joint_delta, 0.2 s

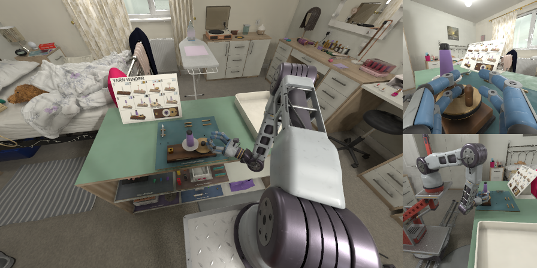R joints 27 76 126 100 99 -112, 688 45 890, 64 76 9, 76 -65 1, 33, tips 18 -25 147, 18 24 147, -18 25 147, -18 -24 147. Torso joints 488. Base. Head -10 49. Camera 248 176 1456, 65 -11 -75, -17 -98 0

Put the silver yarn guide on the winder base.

R492479516508502505504t500497500i500503500m500503500r500497500 B500500500 E500500
